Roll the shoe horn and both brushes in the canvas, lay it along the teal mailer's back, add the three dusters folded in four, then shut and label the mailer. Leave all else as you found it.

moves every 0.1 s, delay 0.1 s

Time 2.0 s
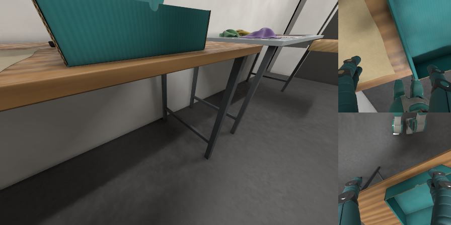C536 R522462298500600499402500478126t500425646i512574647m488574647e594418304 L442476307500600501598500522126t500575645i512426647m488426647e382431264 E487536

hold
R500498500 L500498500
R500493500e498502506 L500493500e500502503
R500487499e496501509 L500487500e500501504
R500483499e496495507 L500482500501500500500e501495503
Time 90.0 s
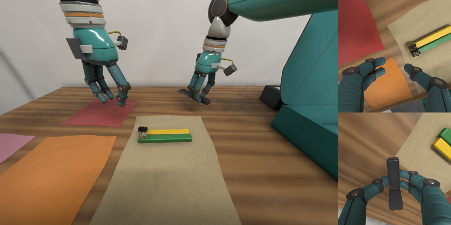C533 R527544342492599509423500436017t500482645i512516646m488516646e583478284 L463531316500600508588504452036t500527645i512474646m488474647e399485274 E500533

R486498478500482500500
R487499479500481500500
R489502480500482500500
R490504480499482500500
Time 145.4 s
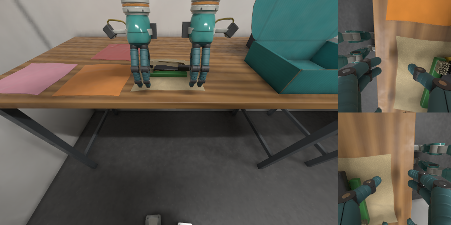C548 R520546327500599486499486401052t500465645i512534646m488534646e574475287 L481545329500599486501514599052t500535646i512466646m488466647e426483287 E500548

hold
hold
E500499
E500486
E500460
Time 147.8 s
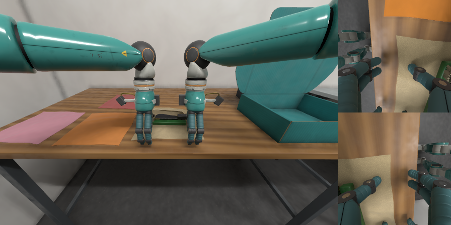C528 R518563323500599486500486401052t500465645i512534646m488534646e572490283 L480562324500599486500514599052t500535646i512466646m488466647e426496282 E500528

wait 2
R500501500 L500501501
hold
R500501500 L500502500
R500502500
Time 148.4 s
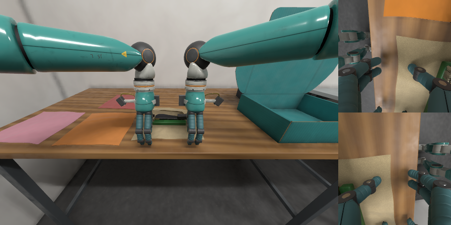C528 R518564323500599486500486401052t500465645i512534646m488534646e572490283 L480562325500599486500514599052t500535646i512466646m488466647e426497282 E500528

L500502500
R500502500 L500502500
L500502499t500501500
R500502500 L500502499500500500500
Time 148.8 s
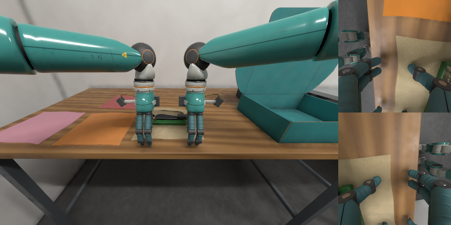C528 R518565323500599486500486401052t500465645i512534646m488534646e572490283 L480563325500599486500514599052t500535645i512466646m488466647e426497282 E500528

hold
hold
R500501499500499500500
R500501498 L500502498
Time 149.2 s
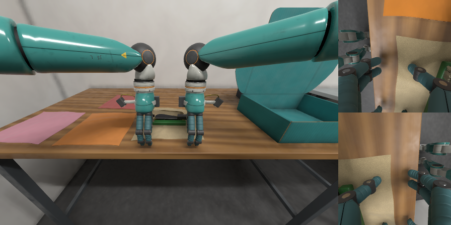C528 R518565323500599486500486401052t500465645i512534646m488534646e572490283 L480563325500599487500513599052t500535645i512466646m488466647e426497282 E500528

R501501497501500500500 L500502497500500500500
R501502496t500500501 L500502495t500501501
R500502495501500500500 L500501493501500500500
R500502493502500500500 L499502492501500500500
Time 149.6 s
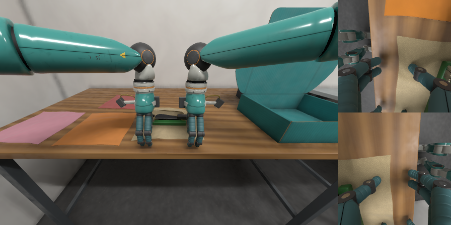C528 R518565322500599488500488401053t500464645i512534646m488534646e574490283 L480563323500599488500512599054t500537646i512466646m488466647e424497281 E500528

R500502492 L499502492501500500500t500499500
R501502492501500500500 L500502492501500500500
R501502492502500500500 L500502493501500500500t500498500
R501502492 L500502492502500500500
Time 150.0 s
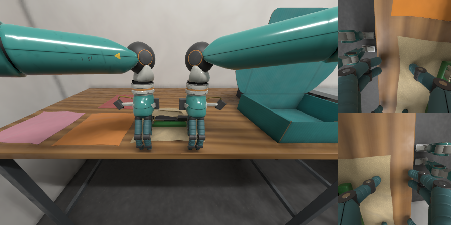C528 R518565319500600492500492400053t500463646i512534646m488534646e578491282 L480563320500600491500509600054t500537646i512466646m488466647e421498280 E500528

R500502492502500500500t500502500 L500502492503500500500t500498500
R500502492504500500500 L499502492504500500500
R501502492505500500500 L499502492504500500500t500498500
R501502493506500500500 L500502492505500500500
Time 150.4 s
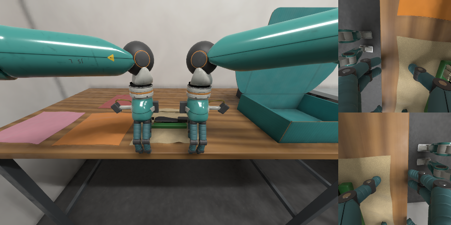C528 R518565315500600497500497400053t500464646i512534646m488534646e581491281 L480564317500600497500503600053t500536646i512466646m488466647e417499279 E500528

R500502493507500500500t500501499 L500503492507500500500t500498499
R500503492509500500500 L500503492509500500500
R500505492511500500500 L500504492510500500500
R500506492512500500500t500499500 L500505492512500500500t500501500
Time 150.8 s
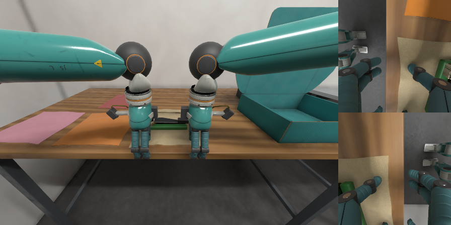C528 R518567312500600509501509400051t500466645i512534646m488534646e585491279 L480565314500600509500491600051t500534645i512466646m488466647e412500277 E500528

R500506492512500500500 L500505492512500500500
R500506492512500500500 L500505492512500500500
R500506493512500500500 L500506492512500500500
R500505493512500500500 L500506492512500500500
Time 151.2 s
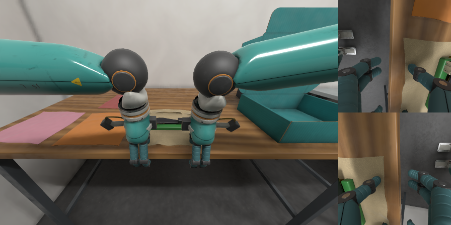C528 R518569310500597526501526403053t500464645i512534646m488534646e588493278 L480567311500597525500475597052t500535645i512466646m488466647e409502275 E500528

R500504493512500500500 L500506493512500500500
R501503493512500500500 L500505493512500500500
R500503493512500500500t500502500 L500503493512500500500
R500503494513501500500t500501500 L500503493512500500500
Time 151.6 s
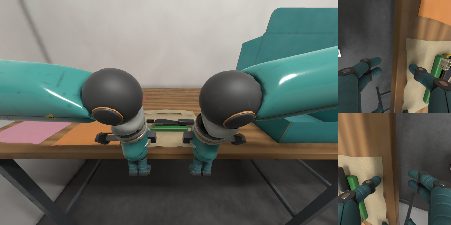C528 R518570306500589545501545411053t500464645i512534646m488534646e589498275 L480569308500589545500455589054t500537645i512466646m488466647e407507272 E500528

R500504494513501500500 L500503494513500500500
R500506494512500500500 L500503494513500500500
R500505495512500500500 L500503494512500500500
R500505495511500500500 L501504495510500500500
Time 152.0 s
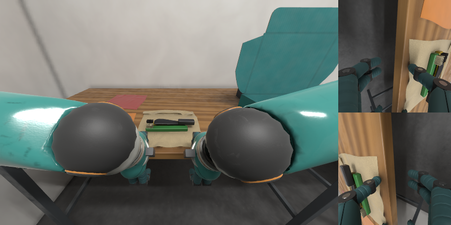C528 R518572304500579561500561421052t500465645i512534646m488534646e589504273 L480569306500579561500439579053t500536645i512466646m488466647e407511269 E500528

R500504496508500500500 L500503497508500500500
R501504497506500500500 L499501499506500500500
R500503499504500500500 L498501498503499500500
R500502499
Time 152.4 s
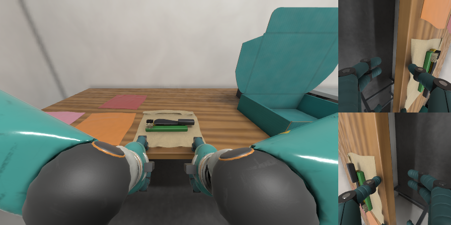C528 R518573303500571570500570429053t500464645i512534646m488534646e588507272 L480570305501571571500429571053t500536645i512466646m488466647e415496280 E500528

hold
hold
hold
Le508489506
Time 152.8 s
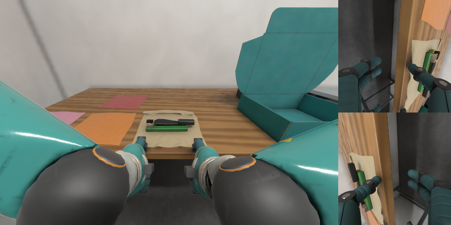C528 R518573303500570571500571430053t500464645i512534646m488534646e588508272 L480570304500571570500430571053t500536645i512466646m488466647e416495280 E500528

hold
hold
Rt500502500
hold
R500500500499500500500t500493500i500509500m500508500 Lt500507500i500492500m500492499
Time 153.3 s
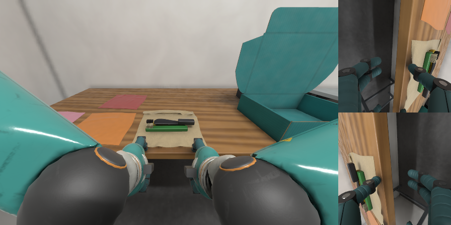C528 R518573303500570571500571430053t500464646i512534646m488534646e588508272 L480570304500571570500430571053t500536645i512466646m488466647e418492281 E500528

R500498499498500500500t500492500 L501498498499500500500t500508500
R500495499497500500500t500491500 L500496497497501500500
R499492499496500500500t500496500i500503500 L500495498496501501500m500497500
R499493500496500500500t500499500 L500495499496500501500
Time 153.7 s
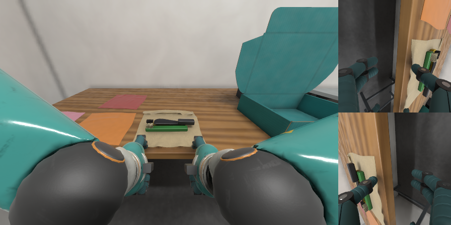C528 R518571302500574568500568426069t500455646i512542646m488542646e588506273 L480569303500574568501432574067t500543645i512459646m488458646e417491282 E500528

R500495500496500500500t500501500 L500496499496500500500
R500497502496500500500 L500498502497500500500
R500499507 L500499507498500500500
R500500513 L500500511
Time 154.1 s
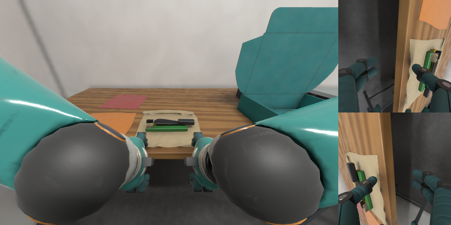C528 R518570303500577564500564423069t500456646i512542646m488542646e589503273 L480568304500577564501436577068t500543645i512458646m488458646e416488282 E500528

R500500516 L500501514
R500500516 L500501515
R500502513 L500502512
R500505508 L500504508
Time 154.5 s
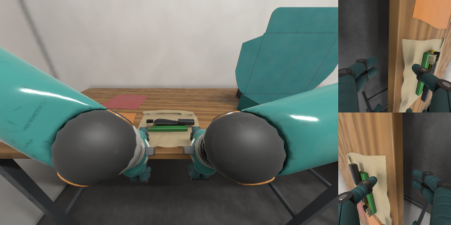C528 R518570310500577564500564423069t500456646i512542646m488542646e588502274 L480568310500577564500436577068t500543645i512458646m488458646e416488282 E500528

R500507504 L500507504e503501500
R500507501 L500507502
hold
hold
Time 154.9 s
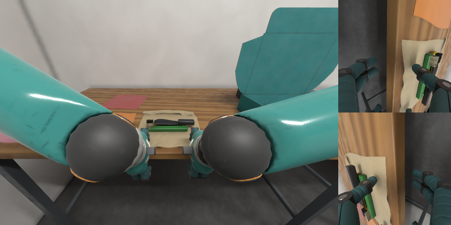C528 R518573311500577564500564423069t500456646i512542646m488542646e588503274 L480571312500577564500436577068t500543645i512458646m488458646e416488282 E500528

R500500500
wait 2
L500501500
R500501500
R500502500
R500502500
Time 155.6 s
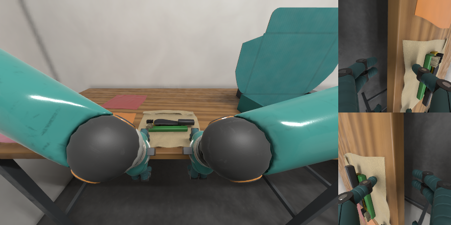C528 R518573311500577564500564423069t500456646i512542646m488542646e588503274 L480571312500577564500436577068t500543645i512458646m488458646e416488282 E500528

L500501500
R500501500
R500502500
L500501500
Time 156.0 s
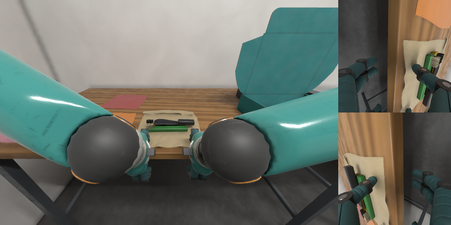C528 R518574311500577564500564423069t500456646i512542646m488542646e588503274 L480571312500577564500436577068t500543645i512458646m488458646e416489282 E500528

R500502500t500501500
L500501500
Rt500502500
hold
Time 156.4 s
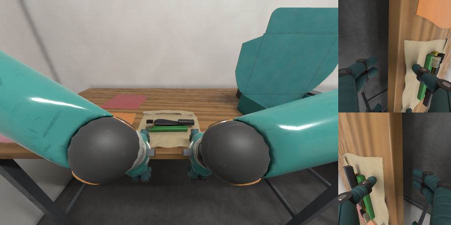C528 R518574311500576565500565424070t500455645i512542646m488542646e588504274 L480572312500577564501436577068t500543645i512458646m488458646e417489282 E500528

Rt500503500 L500500500
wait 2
Rt500504500 L500501500
L500502500
hold
Rt500504500
R500501500
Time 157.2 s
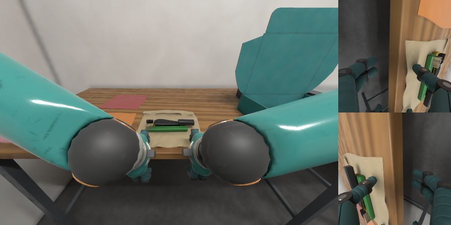C528 R518574311500576564500564424069t500456645i512542646m488542646e588504274 L480572311500577564501436577069t500544645i512458646m488458646e417489282 E500528

Rt500505500 Lt500499500
hold
Lt500498500
R500502500 L500501501
R500502499t500505500 L500501500
R500502497 L500501498
R500502496 L500501497
R500502495 L500501496t500497501
R500502493t500506500 L500501494
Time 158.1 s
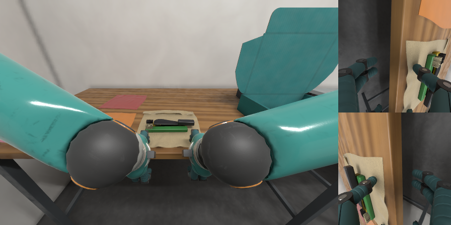C528 R518574311500576565500565424069t500456645i512542646m488542646e588504274 L480572311500576564500436576070t500545645i512458646m488458646e417490282 E500528

R500502492 L500501493
R501502492 L500501493t500495500
R501502492 L500501493t500494500
R500502492t500506500 L500501493
